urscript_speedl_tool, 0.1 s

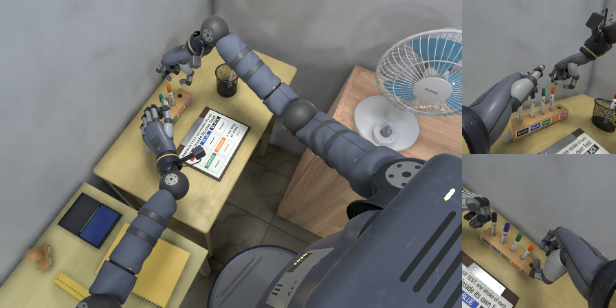R -141 728 593, -8 99 -14, -96 -4 26, 14, tips 18 27 107, 17 67 108, 7 44 66, -10 41 58, -22 41 52. L -146 728 461, 15 54 83, 70 53 -47, 0, tips 64 -96 80, 22 -69 99, 5 -72 105, -12 -67 100, -30 -59 86. Base. Camera 869, 3 90 44, 100 -4 0

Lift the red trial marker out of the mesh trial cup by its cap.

speedl(in_tool([-0.167, -0.130, -0.061, -0.19, -0.07, 0.64]), a=5) # right
rq_move(202) # right
set_thumb([-0.002, 0.005, -0.012]) # right
set_index([0.000, 0.000, 0.000]) # right
set_middle([0.000, 0.013, 0.016]) # right
set_ring([0.000, 0.000, 0.000]) # right
set_little([0.011, -0.012, 0.031]) # right
speedl(in_tool([0.000, 0.000, 0.000, 0.00, 0.00, 0.00]), a=5) # left
rq_move(255) # left
set_thumb([0.000, 0.000, 0.000]) # left
set_index([0.000, 0.000, 0.000]) # left
set_middle([0.000, 0.000, 0.000]) # left
set_ring([0.000, 0.000, 0.000]) # left
set_little([0.000, 0.000, 0.000]) # left
set_base([0.000, 0.000, 0.00])
